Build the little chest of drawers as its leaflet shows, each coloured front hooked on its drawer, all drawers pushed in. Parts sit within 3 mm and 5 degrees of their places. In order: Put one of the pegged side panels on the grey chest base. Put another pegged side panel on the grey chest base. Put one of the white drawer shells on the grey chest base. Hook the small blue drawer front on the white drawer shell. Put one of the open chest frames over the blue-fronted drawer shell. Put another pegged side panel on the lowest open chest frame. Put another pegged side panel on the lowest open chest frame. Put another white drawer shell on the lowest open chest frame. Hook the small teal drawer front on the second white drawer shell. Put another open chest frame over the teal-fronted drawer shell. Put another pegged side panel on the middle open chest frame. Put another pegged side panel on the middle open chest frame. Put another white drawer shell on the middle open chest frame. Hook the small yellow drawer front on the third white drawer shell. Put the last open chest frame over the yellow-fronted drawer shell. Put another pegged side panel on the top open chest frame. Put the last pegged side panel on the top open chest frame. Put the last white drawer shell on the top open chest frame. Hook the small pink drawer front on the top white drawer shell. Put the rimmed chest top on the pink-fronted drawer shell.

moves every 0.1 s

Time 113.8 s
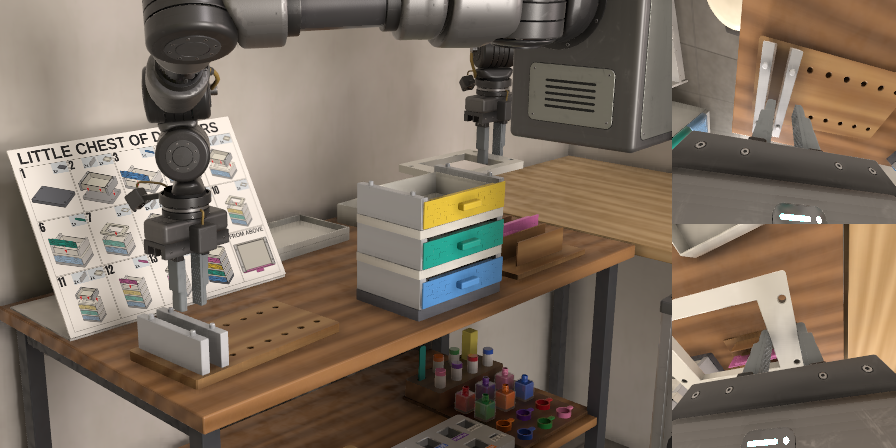C516 R574607734500600501574500567034e629511739 L449625579500600500568500574024e460520530

R489451464e490469494
R488456461e485463491
R486469453e476468489
R484484445e468480489
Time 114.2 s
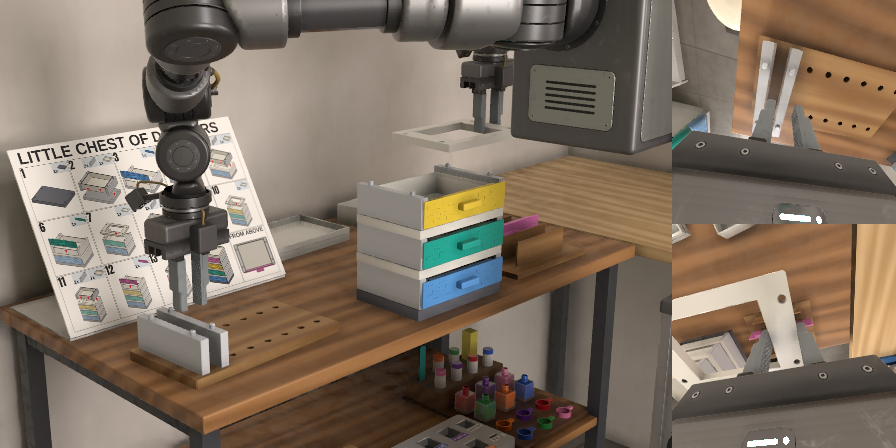C516 R570590719500600501574500567034e623498736 L449625579500600500568500574024e460521530

R483495440 L500500500
R482499441
R482500441
R482500440
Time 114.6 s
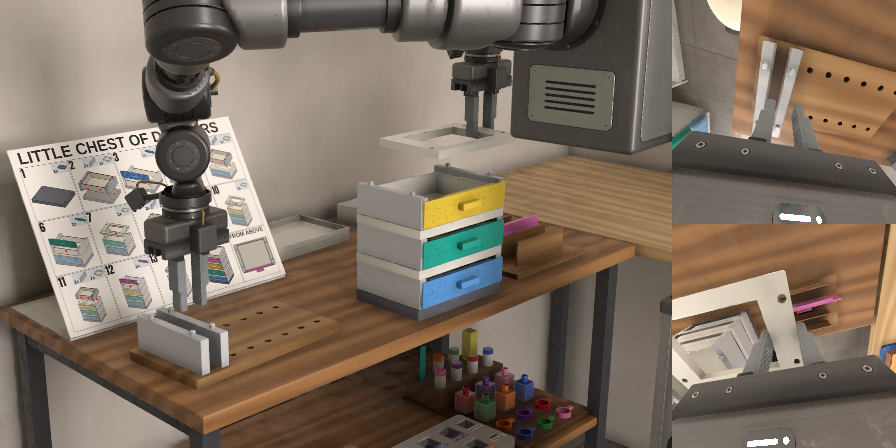C516 R563589696500600501574499567034e607495730 L449625579500600500568500574024e460521530

R482500440e450495475
R482500441
R483501444
R485504450
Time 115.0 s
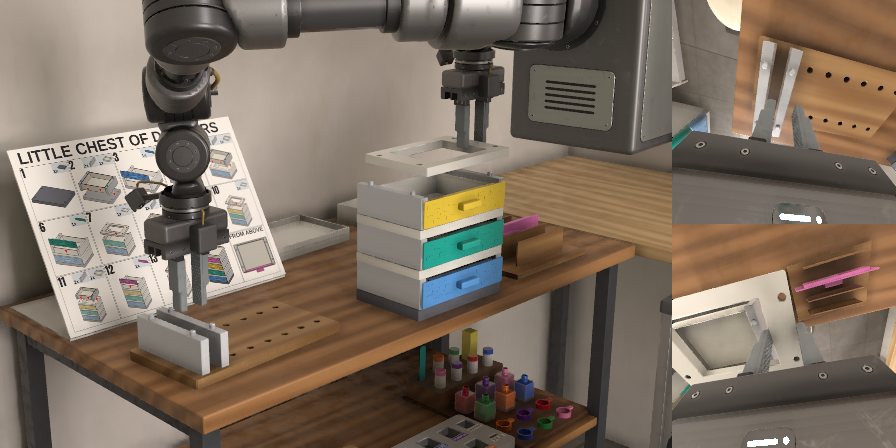C516 R556589673500600501574499567034e587494719 L449625579500600500568500574024e460521530

R489508461
R493510473
R496508486
hold
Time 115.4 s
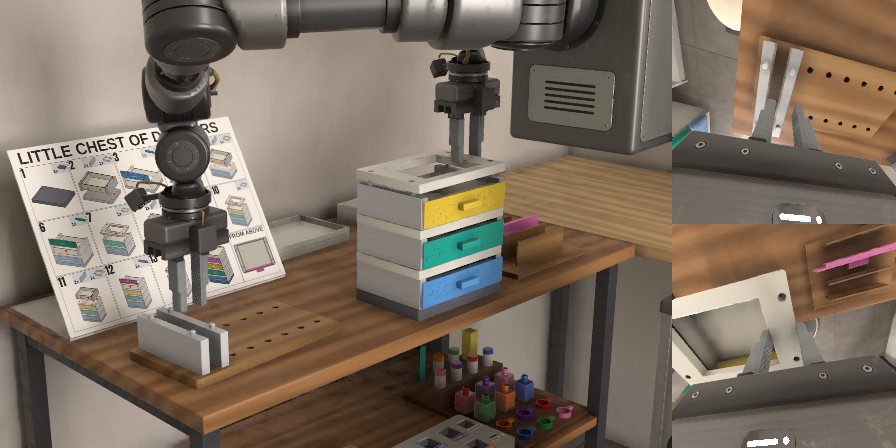C516 R553592661500600500574499567034e576497711 L449625579500600500568500574024e460521530

hold
R501500500
hold
L500504500
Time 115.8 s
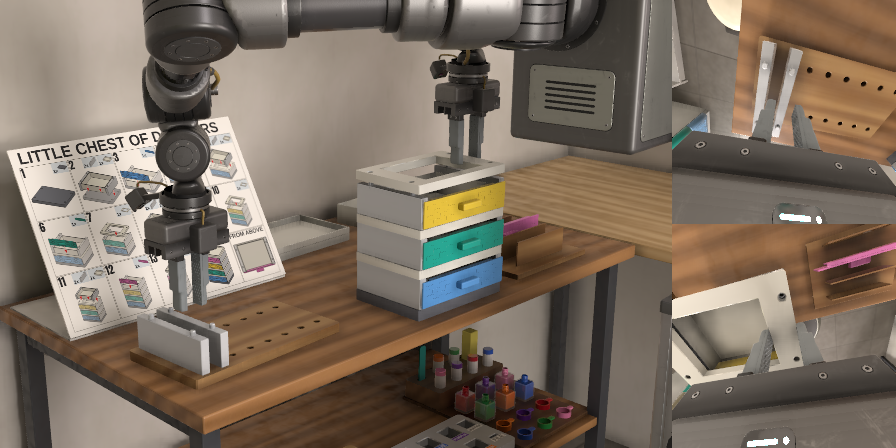C516 R553592661500600500574500567034e576497711 L449625579500600500568500574024e460521530

R500500500500498500500 L500510500
R500501501 L501517500
R500504501 L501521500
R500505500 L501521500
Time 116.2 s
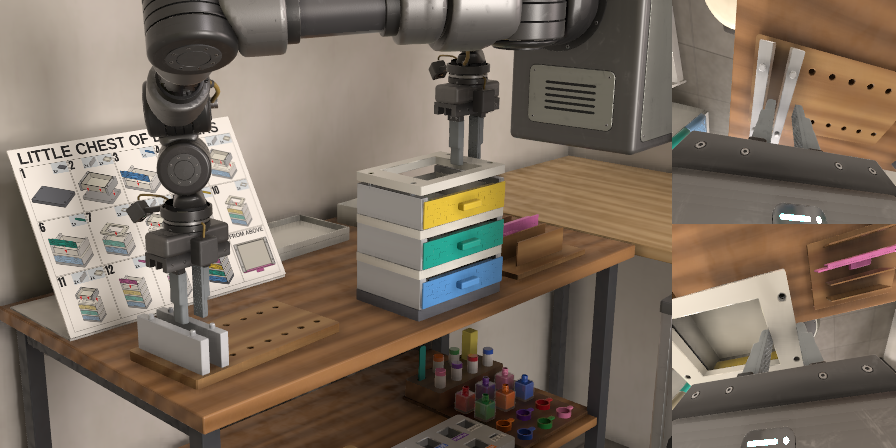C516 R553593661500600500573500568034e576498711 L449631579500600500568500574024e460524532

R500505500 L500517500
R500504500 L500510500
R501503500
hold
